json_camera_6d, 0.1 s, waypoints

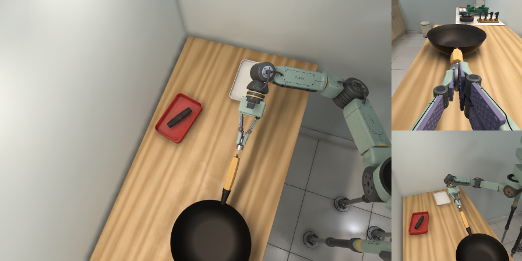R 164 33 998, -28 96 8, -93 -29 25, 5. Base. Camera 1117, -15 -33 -93
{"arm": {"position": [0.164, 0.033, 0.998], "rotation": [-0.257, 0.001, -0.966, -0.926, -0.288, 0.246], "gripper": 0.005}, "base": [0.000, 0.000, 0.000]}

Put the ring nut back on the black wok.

{"arm": {"position": [0.160, 0.044, 0.999], "rotation": [-0.257, 0.017, -0.966, -0.928, -0.284, 0.242], "gripper": 0.000}, "base": [-0.001, 0.000, 0.000]}
